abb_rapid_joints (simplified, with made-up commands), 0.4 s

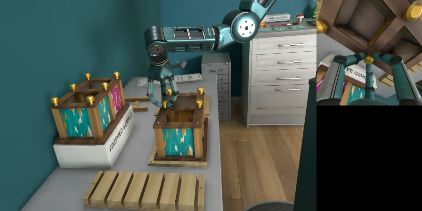R joints -78 31 65 -40 -103 -84, 242 433 157, 0 0 -100, -91 42 1, 21, tips 0 -21 152, 16 9 151, -15 9 151. Torso joints 833. Base. Camera -560 735 525, 86 -30 -40, -37 -92 -11
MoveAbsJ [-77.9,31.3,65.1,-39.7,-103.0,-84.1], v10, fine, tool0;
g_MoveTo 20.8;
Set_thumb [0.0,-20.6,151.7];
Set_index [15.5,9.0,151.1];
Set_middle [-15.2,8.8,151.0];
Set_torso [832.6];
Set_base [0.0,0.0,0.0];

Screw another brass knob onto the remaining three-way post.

MoveAbsJ [-77.4,34.4,59.6,-38.2,-108.5,-73.3], v60, fine, tool0;
g_MoveTo 26.3;
Set_thumb [0.0,-22.6,151.7];
Set_index [17.5,10.0,151.1];
Set_middle [-17.2,10.4,151.3];
